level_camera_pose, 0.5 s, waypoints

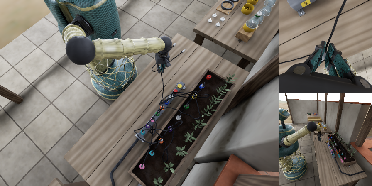R 91 1005 626, -4 99 -10, -99 -5 -16, 11. Camera 1100, -5 91 41, 100 5 0
R523751407496599490401495484011

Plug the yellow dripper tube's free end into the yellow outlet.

R528743402495587451403507522000
